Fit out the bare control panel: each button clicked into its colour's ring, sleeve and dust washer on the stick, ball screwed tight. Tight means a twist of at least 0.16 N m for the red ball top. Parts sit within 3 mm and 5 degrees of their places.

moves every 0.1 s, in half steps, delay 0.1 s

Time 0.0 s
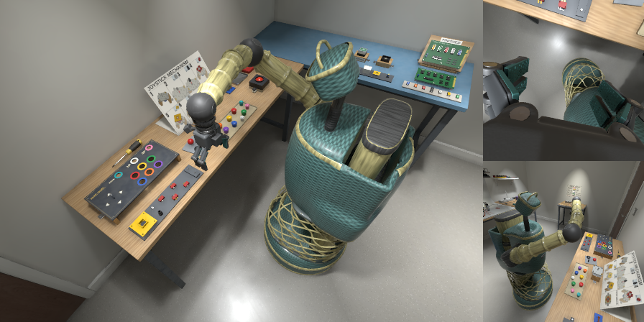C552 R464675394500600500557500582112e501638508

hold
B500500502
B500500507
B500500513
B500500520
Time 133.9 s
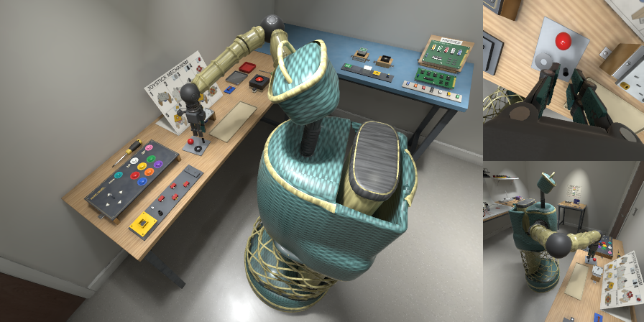C552 R433721475499600500528501596024e526630545

R506518501
R500512498
R498506498
hold
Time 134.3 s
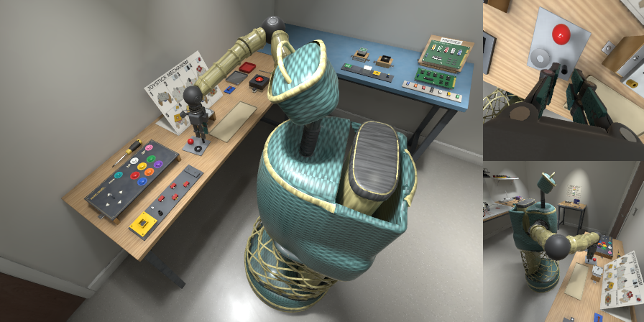C552 R435724475499600500529500596024e528632546

hold
hold
R498508500
R496518503
R496530503
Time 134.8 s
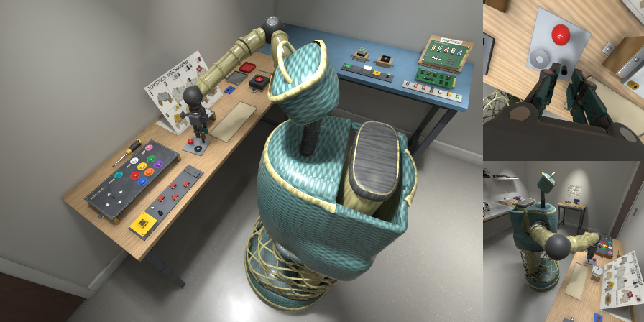C552 R435725476500600500529500596024e527632546

R496536503
R498534500
R500526498
R502518498
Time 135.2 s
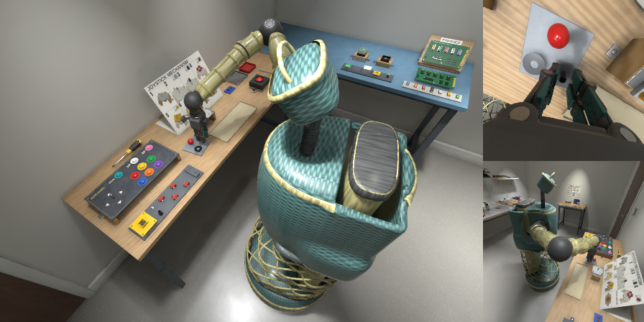C552 R434733476500600500529500596024e525635546

R500508500
R500502500
hold
R500500498500500500476
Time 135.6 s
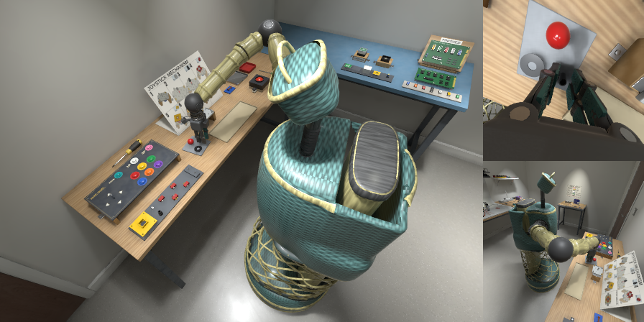C552 R434734476499600500529500596024e524636546

hold
hold
hold
hold
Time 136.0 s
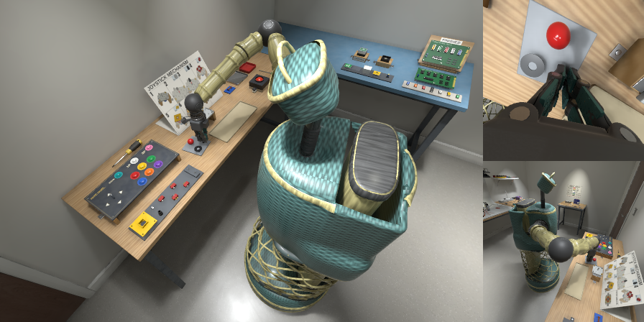C552 R434735476499600500529500596007e524636546

hold
R500494500
R500484500
R500462498
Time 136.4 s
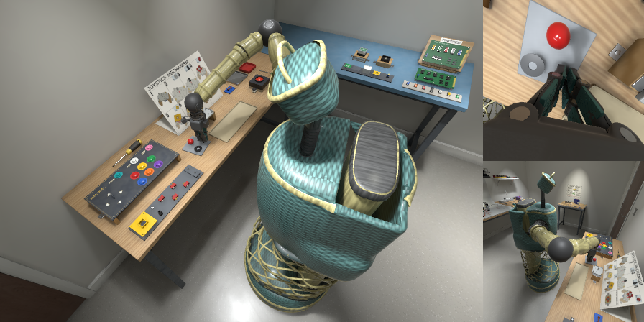C552 R434734476499600500529500596007e524636546

R495438495502498500500
R479416479502496498500
R462406461500494498500
R442418441500494500500
